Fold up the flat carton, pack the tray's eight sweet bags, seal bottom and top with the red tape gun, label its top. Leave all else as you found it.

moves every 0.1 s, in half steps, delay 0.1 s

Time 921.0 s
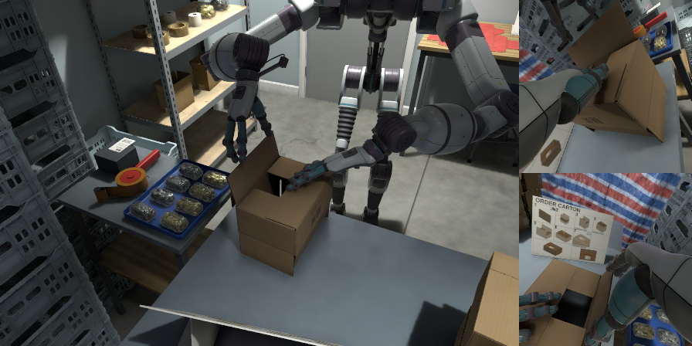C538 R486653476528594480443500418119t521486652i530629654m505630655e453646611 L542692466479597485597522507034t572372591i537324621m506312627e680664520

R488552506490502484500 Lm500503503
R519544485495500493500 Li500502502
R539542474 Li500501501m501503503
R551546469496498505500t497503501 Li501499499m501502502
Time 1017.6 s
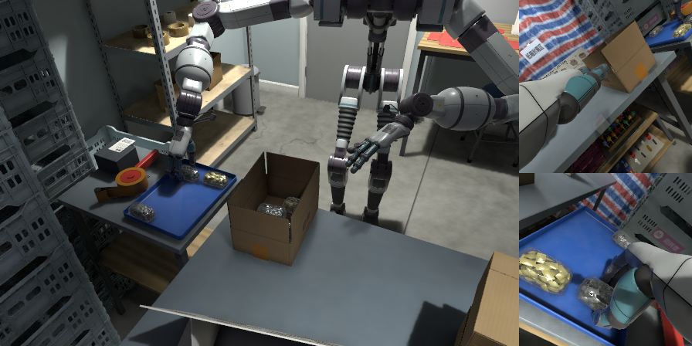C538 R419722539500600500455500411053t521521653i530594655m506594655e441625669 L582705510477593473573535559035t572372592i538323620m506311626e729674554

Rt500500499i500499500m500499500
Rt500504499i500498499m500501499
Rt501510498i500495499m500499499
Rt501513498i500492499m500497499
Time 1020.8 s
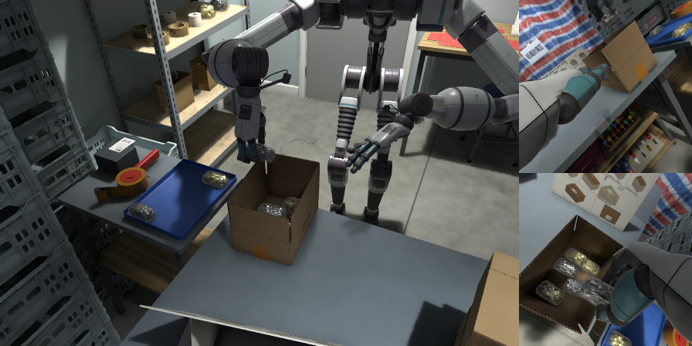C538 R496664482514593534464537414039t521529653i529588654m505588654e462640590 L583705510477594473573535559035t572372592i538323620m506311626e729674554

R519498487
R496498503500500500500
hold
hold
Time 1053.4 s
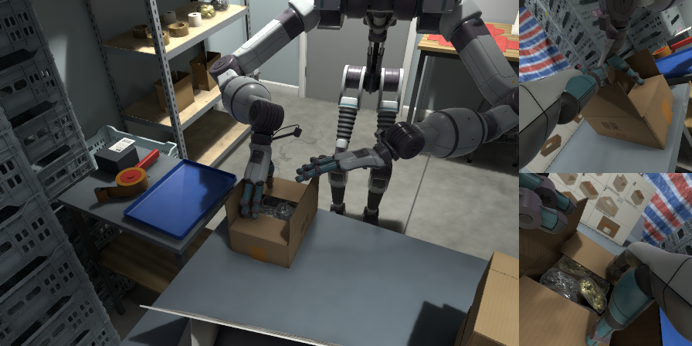C538 R492701472500600499462499408119t521486652i530629654m506630654e461658606 L544695471452587489585549520035t573372592i537323620m507311626e695666526

Rm500500501 L491540496
Rm501500500 L472526511501500503500
Rt502501500 L459508516
L454508518500498496500t499500501
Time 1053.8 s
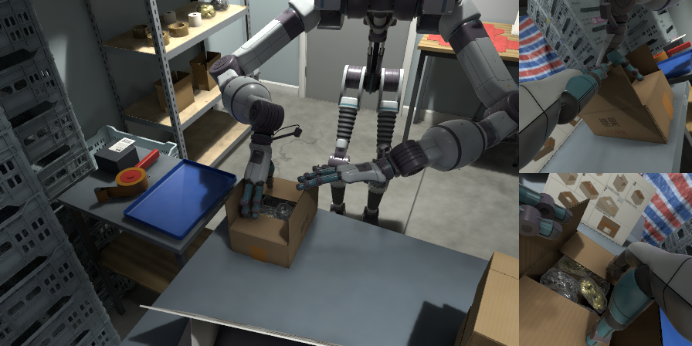C538 R492701472500600499462499408119t521486652i530629654m506630655e461658606 L540700470447585491583553518035t572372591i537323620m507311626e691670527

Rt502502500 L452512521499500488500
L450518525495500478500
Rt501503500 L465510517493500472500t501501501
Rt502505501m500500501 L505476498495498473500t502502502
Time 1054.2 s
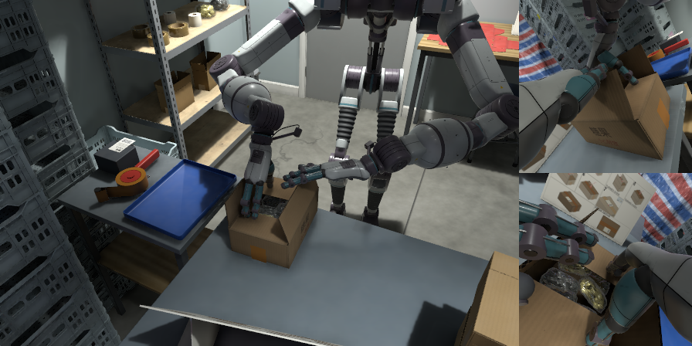C538 R492701472500600499462499408119t522487651i530629654m506631654e461658606 L531702475456589490587545518033t570371591i538323620m507311626e683669523

L544446481494498475500t503502502
R501506498500500500500 L568446473493498477500e539438474
Rt501504501m499500500 L576466470496498476500
L571494472498498477500t500500499
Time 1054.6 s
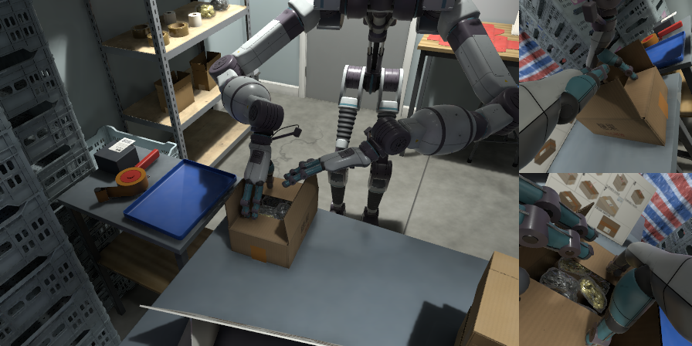C538 R492701472500600500462500408119t522488651i530629654m506631655e461658606 L542693471472595486594530517036t574373593i538323620m507311626e689657518

L545514480497498483500
Rm500499500 L504526497498500490500t499499499
L472538511501500494500m499502503
Rt501503501 L456550517m499504505
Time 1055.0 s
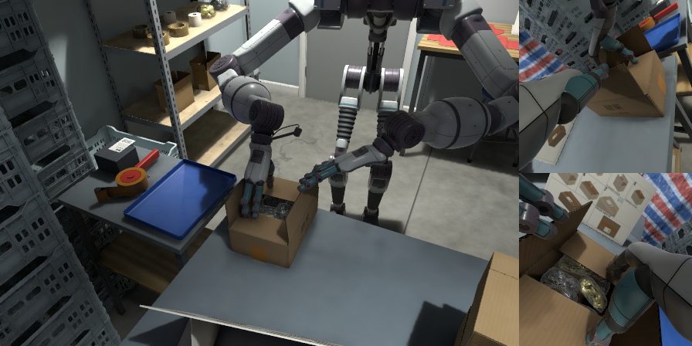C538 R492701473500600500462499408119t522489651i530629654m506631654e461658606 L548695469480596483596523517039t573372592i538320616m507306621e690657518

L456560517
Rm499498501 L463572513m499509510
Rm499497501 L474582508m499509511e463520502
Rt500503500 L488588503i499509512m498513516
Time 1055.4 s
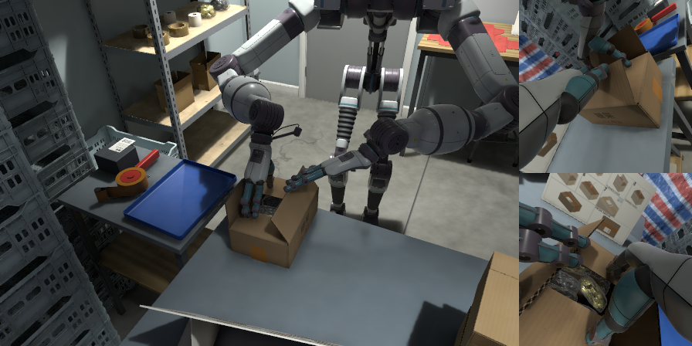C538 R492701473500600499462499408119t523489652i530629654m506631654e461658606 L539703473477596482595526516043t573372592i539316610m507302614e683663520

L499580497i498511514m498515519
Rt498502500 L505552494i497511513m498515518
R497506496t497502501m500499500 Li497508509m498511512
Rt497502501 L501506498i498505506
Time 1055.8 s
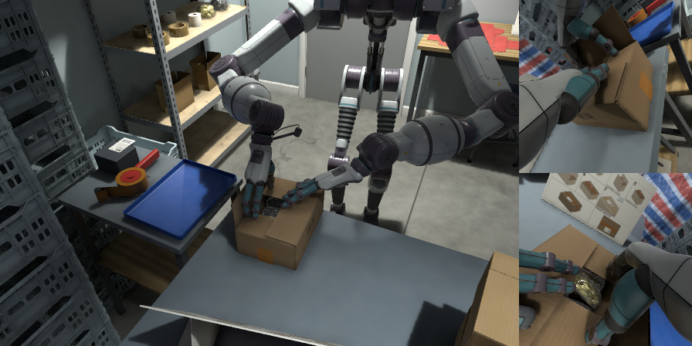C538 R492701472500600500462500408119t523489651i530629654m505628655e461658605 L538714473480597483596523516034t573372592i538324621m507312627e681665521

Rm500501499
Li499503504
R502476496t497502500m500501500 Li499504504m499505505
R508426493500502500500m500502500 Lm500504504
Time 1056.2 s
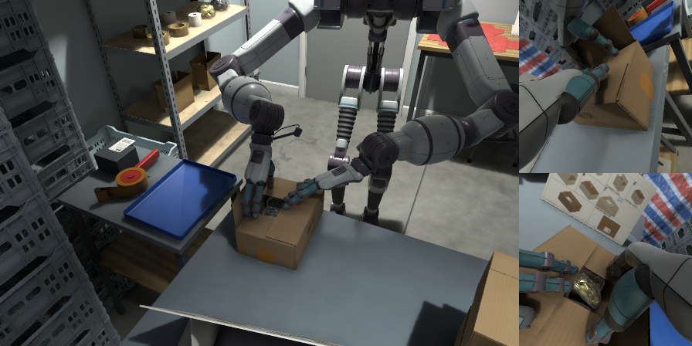C538 R492701472500600500462500408118t523491652i530629654m505629654e461658605 L538714473480597483596523517033t573372592i537325622m506313629e682665521

R511392492500504500500t499498500e493462472 Li500501501m500503504
R512388494500504500500t501495500e492456470 Li500503502m500503503
R491412505496506489500t501495500 Li500502502m500502502
R462446515487506472500 Li499502501m500503503
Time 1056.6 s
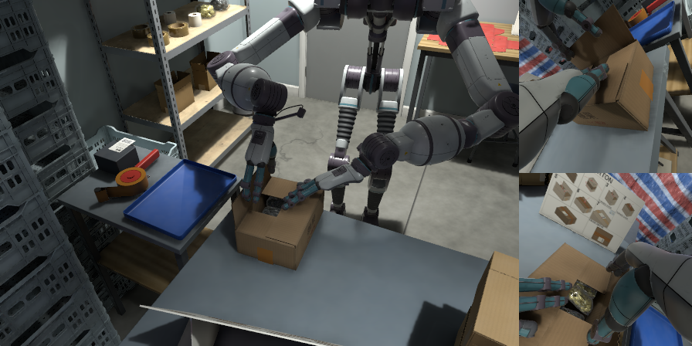C538 R494679471501600499459499409119t521488652i530629654m505630654e459650601 L538714473480597483596523517033t573372592i537325621m506312628e682666521

R436480527481508457500 Lm499502502
R421498535477508451500 Li499502502
R436520527480506459500
R465546512486504473500 Li500501502m500502502
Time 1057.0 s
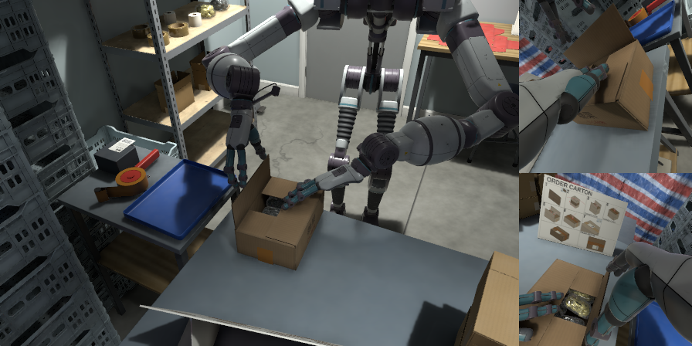C538 R482674477530594484454500411119t521486652i529629654m505630654e453653621 L538714473480597483596522517034t573372592i537324620m506312627e682666521

R502554496493502488500 Li500501502
R527542486e509518500 Lm500501501
R544528479497498501500
R549522477496498503500
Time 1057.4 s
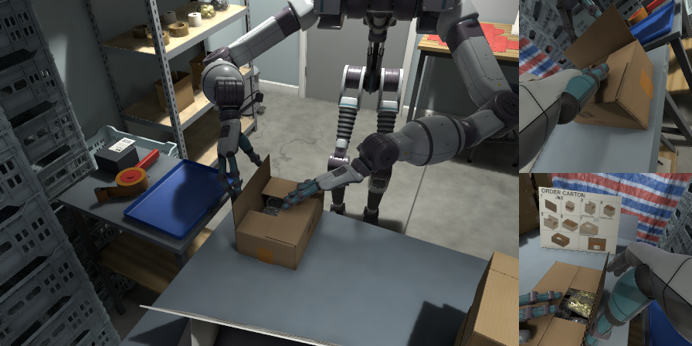C538 R484683476537591479453499412119t521486652i529629654m505630654e454657622 L538714473481597483596522517035t573372592i538323620m506311626e682665521

R552528476497496501500 Li499502502
R550538475500494500500
R550544475499496502500t503501500 L505500494i500501501
R547546476496498503500i501501499 L519488489503500495500m500501501
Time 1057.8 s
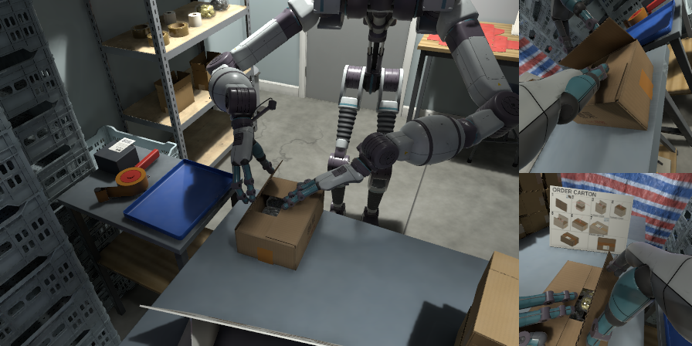C538 R493687472538590480456498410119t521486652i529629654m505630654e458661618 L538714473481597483596522517034t573372592i537323620m506311626e682665521

R540550481496498503500 L522482486502502496500
R528556489493498505500i502503499 L519484489
R515548496493498505500t500503501i501504498 L497492501m500500501
R507530499t499503501i500504499 L464498516
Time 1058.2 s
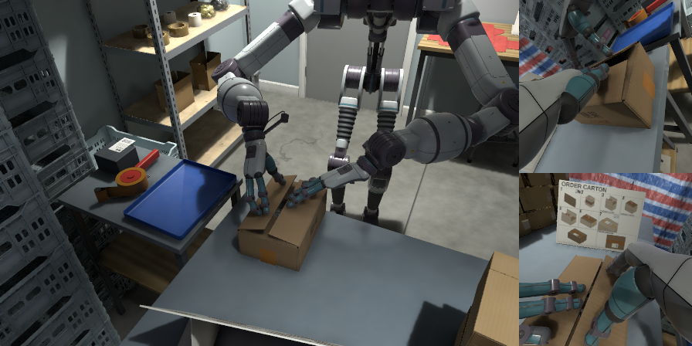C538 R501697468535591477458494409119t523485651i530627655m505631654e463668615 L543710471481597484596521516035t573372592i537323619m506311627e684663520

Rm501499501 L456514519
Rt499503500m501498501 L475534510i501501501
Rt498501500 L495534502i501499499
Rt498499499 L501520498m501502502
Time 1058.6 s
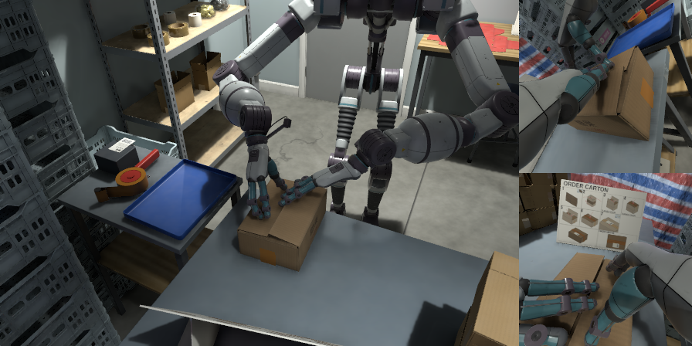C538 R501699468535591476458492410119t523486651i530630654m506631654e463668616 L536713474482597484596521516035t573372592i537324620m506309625e680666521

Rt498495498m500498501 Lm501502502
hold
Lm500503503
R483480507t500501502e485480508
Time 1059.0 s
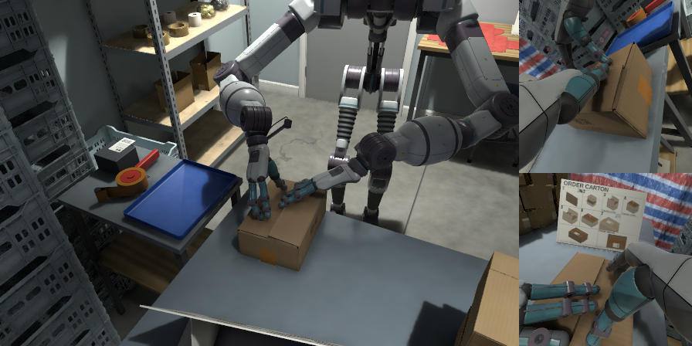C538 R501699468535591476458492409119t521483649i530630654m506631655e463668616 L536714474481597484596522516037t573372592i537322619m506308623e680666521

R457440519t501503502e467458518 Lm500504504
R428428530500494504500t501503502e456446532
R409458541501484512500m499501499 Lm500504505
R396482545502478514500
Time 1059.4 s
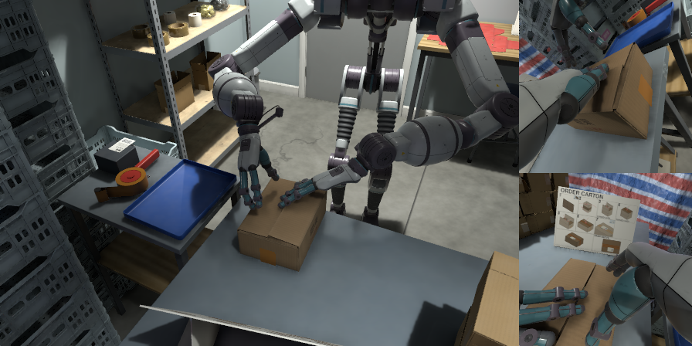C538 R491688473533592477462491408119t522486652i530630654m506629655e455658622 L536714474480597484596522516037t573372592i537321618m506309623e680666521

R391494547503478517500 Li501502502
R388498548502476519500 Lm500505506
R388500548500476518500 Li501503502
R388500548500476518500 Li501503503m500506506
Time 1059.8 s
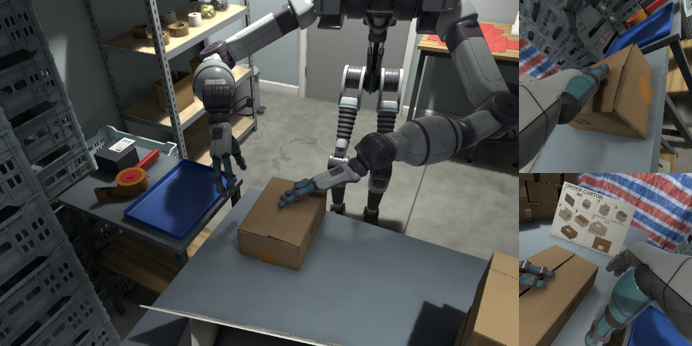C538 R466687484523596483480488403119t522486652i530630654m505630654e448649634 L536714474480597484596522516036t573372592i537322618m507309624e680666521

R390502549502478519500e479460539 Lm500506506
R390500549502478519500 Li501502502m500506506e496490494
R390498549502476519500 Li501503504m500506507
R390500549502476519500 Li501504504
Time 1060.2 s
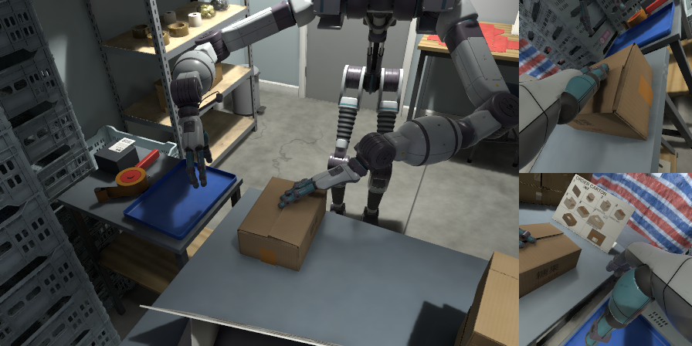C538 R442687495512598487499487401119t522486652i530630654m505630654e444641642 L536714474480597484596522516035t573372592i538323619m507310625e680665520

R391502547502478519500 Lm499507508
R390502549502478519500 Li501503504m499506507
R390500549501476521500 Li501502503
R390500549501476521500
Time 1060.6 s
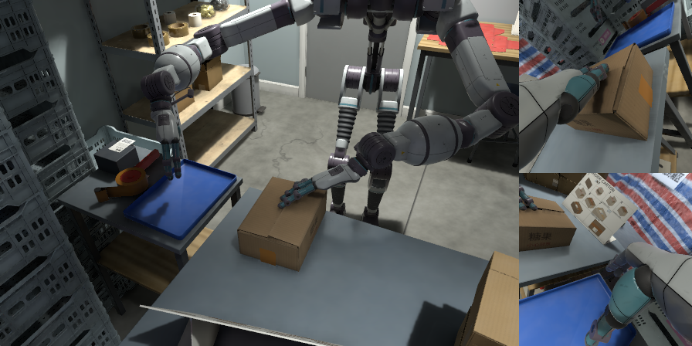C538 R417687507500599489518489402119t522486652i530630654m505630654e443638645 L536714474480597484596522516035t573372592i537323620m506311626e680665520

R391500547502478519500e496486494
R391500547502478519500
R390502549501476521500
R390502549501476521500
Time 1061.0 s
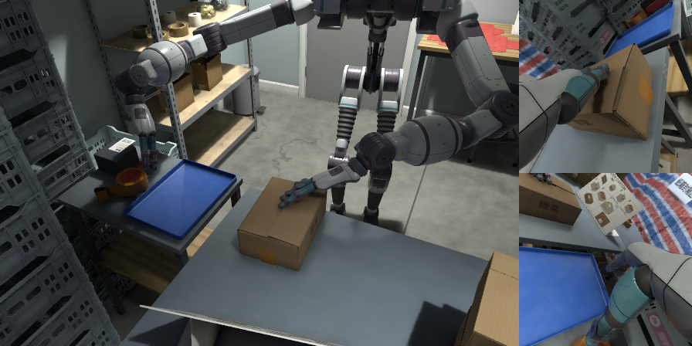C538 R392687518488599488537493407119t522486652i530630654m505630654e443637642 L536714474480597484596522516035t573372592i537323620m506310626e680665520

R390502549503478521500 Li501502502
R420500537503484517500
R466502515
Li501501502
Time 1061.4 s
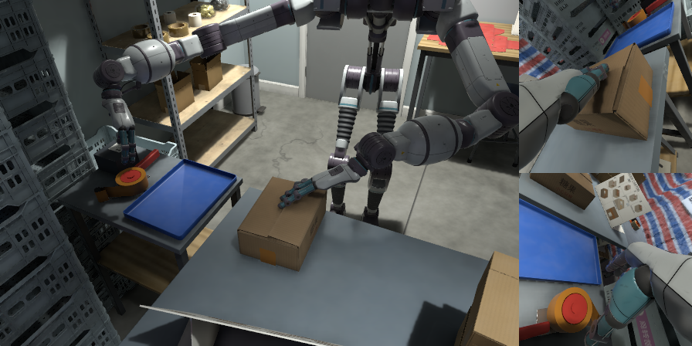C538 R372687527478597485551498414119t522486652i530630654m505630654e443636636 L536714474480597484596522516035t573372592i537323620m506311626e680665520

R501500498
hold
Li501500500
hold
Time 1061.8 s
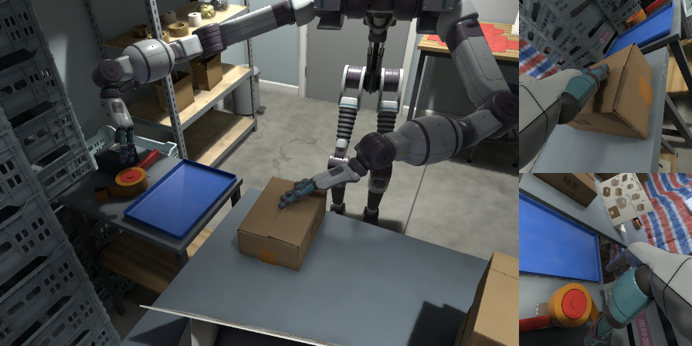C538 R372687527477596486550500414119t522486652i530630654m505630654e443635636 L536714474480597484596522516035t573372592i538322619m506310626e680665520

hold
hold
R501500498 Li501500500
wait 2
Li501500500
R501504498
R501540498
R500592496500498500500e510528483 Li500501500
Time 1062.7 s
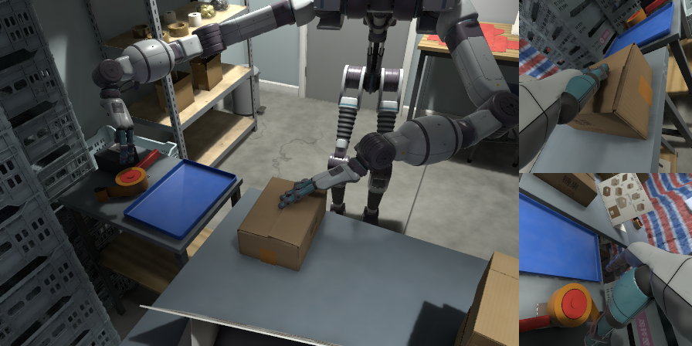C538 R373687527477596487550500413119t522486652i530630654m505630654e443636636 L536714474481597484596522516036t573372592i538321618m506310626e680665520

R500616496500496500500
R499606497 Li500502501m500506506
R500586500 Li500503502
R501572498t500506501i500497501m500499500 Li500503503
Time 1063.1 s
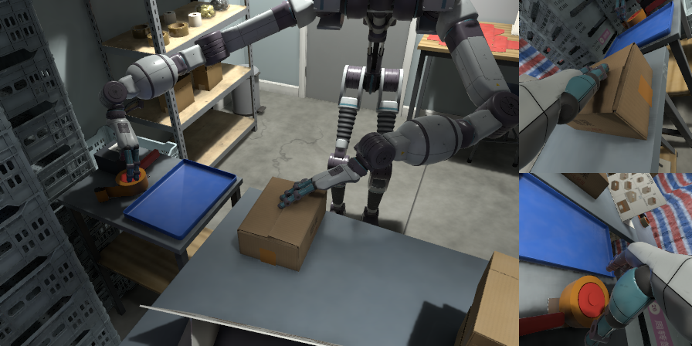C538 R373711526478597486552500415119t522486652i530630654m505630654e447645630 L536714474480597483596522516035t573372592i538322618m506310625e680665520

R501558498502500501500t500509501i500493501m500495500 Li500503503
R500540500t500511501i500490501m500492500
R500520500t500511500i500490500m500490500
R500508500t500500501m500489500 Li499502502m500506506
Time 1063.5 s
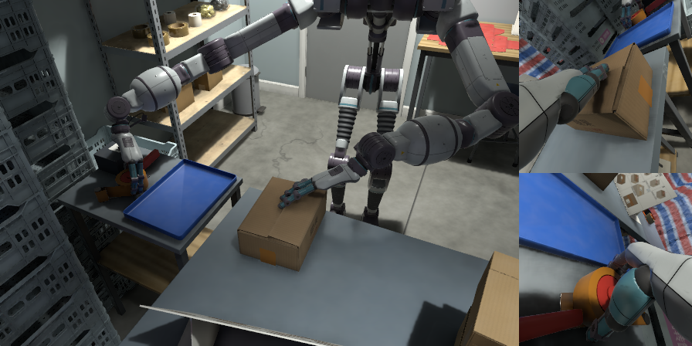C538 R373721526478597487552500414107t522495653i530621655m505624654e449648627 L536714474481597484596522516035t573372592i538324619m506311626e680665520

Ri500503500m500489500
Rt500508501i500497501m501500500 Lm500506507
Rt501529501i500487501m501499500 Li500501502m500507507
Rt501543499i499476501m500493500 Lm500506507
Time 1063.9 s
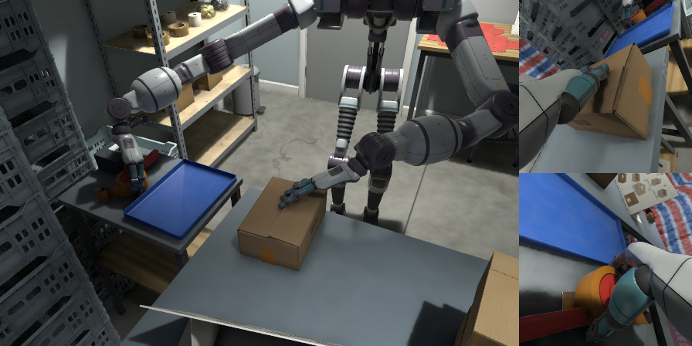C538 R373722527478597487552500414103t522496653i530620655m506619654e449648626 L536714474481597484596522516035t573372592i538324619m506311626e680665520

Rt502545497i499471501m500486500
Rt502542497i499470501m500485500 Li499502503
hold
Lm501506506
Ri499470501 Li500501502m501505506
R501482498
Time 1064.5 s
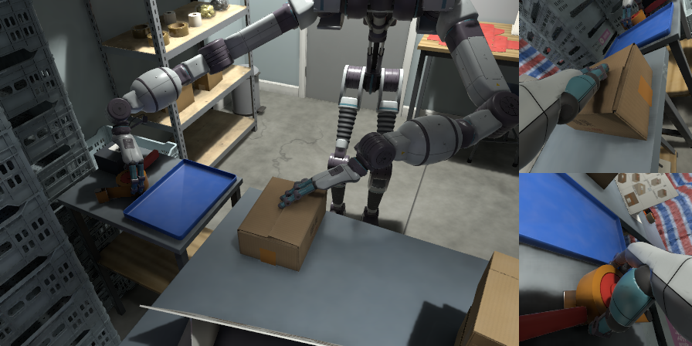C538 R373722526478597487552500415099t521501653i530620654m505619654e449648626 L536714474480597484596522516035t573372592i537323620m506311626e680665520

R501452498 Li500501501
R498412499e480462528
R500382500e475452533 Lm500505505
R512378497501500498500e479454530 Li499501501
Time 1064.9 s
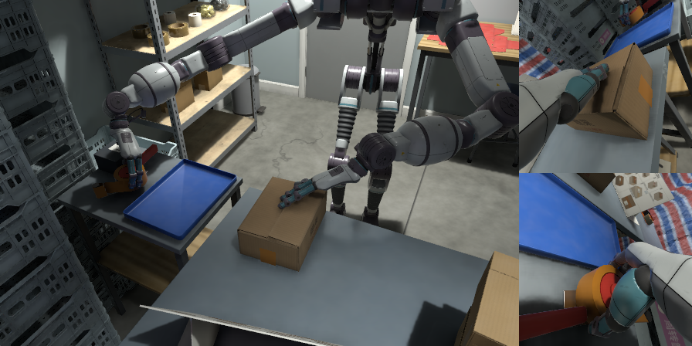C538 R372709526477597487552501414098t521501653i530620654m505619654e445641632 L536714474480597484596522516035t573372592i538323620m507311626e680665520

R530390488502504492500e485464522
R551414473505512480500e493474505
R575438460508520469500e495486487
R591452453512524461500e502494483
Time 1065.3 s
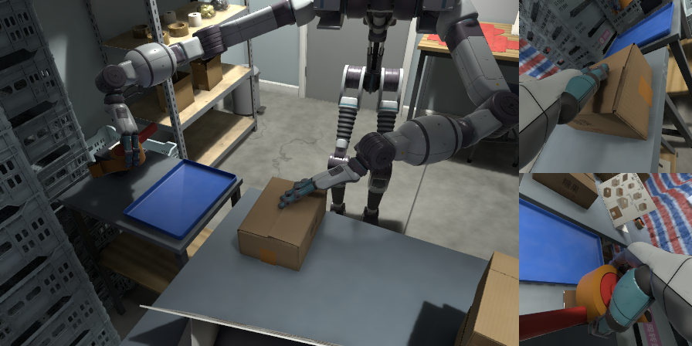C538 R381688523486599490546498411098t521501653i530620654m505619654e443636634 L536714474481597484596522516035t573372592i537323619m506310626e680665520

R599458450513526460500e504500482
R605462448511526459500e504504482
R607464449511526459500e505506485
R603464452511528459500e502506486 Lm500505506
